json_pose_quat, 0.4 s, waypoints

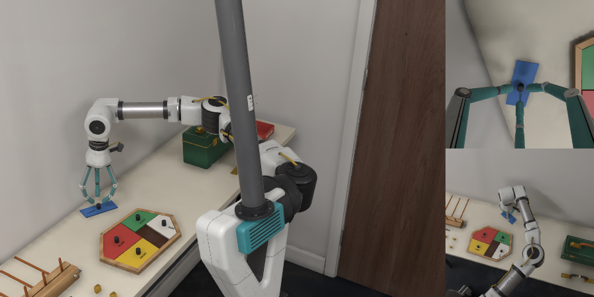R 706 -3 848, 12 7 -99, -86 51 -7, 28, tips 0 -20 199, 18 10 199, -18 10 199. Base. Camera -560 722 1861, 60 -62 -51, -72 -69 0
{"arm": {"position": [0.706, -0.003, 0.848], "rotation": [0.070, -0.494, 0.866, 0.001], "gripper": 0.028, "thumb": [0.000, -0.020, 0.199], "index": [0.018, 0.010, 0.199], "middle": [-0.018, 0.010, 0.199]}, "base": [0.000, 0.000, 0.000]}

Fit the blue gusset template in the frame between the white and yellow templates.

{"arm": {"position": [0.708, -0.002, 0.840], "rotation": [0.070, -0.498, 0.865, 0.001], "gripper": 0.029, "index": [0.017, 0.010, 0.199], "middle": [-0.017, 0.010, 0.199]}, "base": [0.000, -0.001, 0.001]}
